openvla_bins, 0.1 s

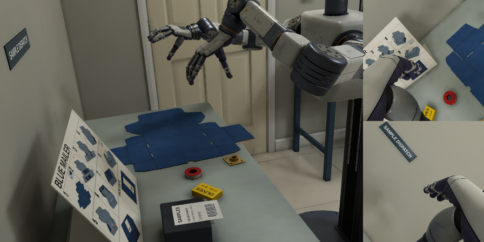R -80 -286 1548, -70 71 3, -50 -46 -73, 96, tips 15 -12 123, 21 106 124, 4 106 125, -13 107 122, -28 104 102. L 85 -132 1165, 9 92 39, 99 -13 7, 96, tips 15 12 123, 21 -106 124, 4 -106 125, -13 -107 122, -28 -104 102. Base. Camera 1440, -9 -92 -39

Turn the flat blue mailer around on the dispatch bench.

138 141 142 129 144 110 255 128 128 128 128 128 128 128 128 128 128 128 128 128 128 128 128 128 128 128 128 128 255 128 128 128 128 128 128 128 128 128 128 128 128 128 128 128 128 128 128
